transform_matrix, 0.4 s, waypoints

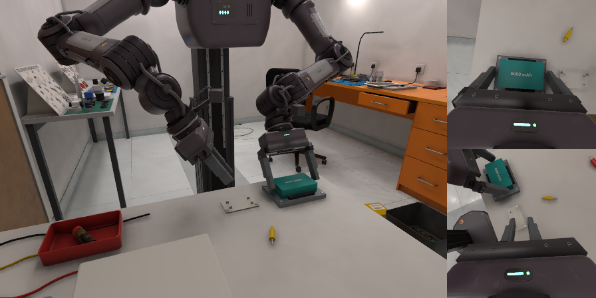R 485 -201 91, 23 53 -82, 92 -40 0, 25. L 491 -27 38, 59 -6 -81, -9 -100 0, 110. Base. Camera 939 -397 343, -86 36 -37, 40 92 -3
right matrix: 0.327 0.916 0.233 0.485 0.747 -0.402 0.529 -0.201 0.578 0.001 -0.816 0.091; gripper: 0.025
left matrix: 0.803 -0.093 0.588 0.491 -0.073 -0.996 -0.057 -0.027 0.591 0.003 -0.807 0.038; gripper: 0.110
base: 0.000 0.000 0.000

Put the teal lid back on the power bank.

left matrix: 0.807 -0.099 0.582 0.486 -0.081 -0.995 -0.056 -0.026 0.584 -0.002 -0.811 0.046
base: -0.001 0.001 0.000
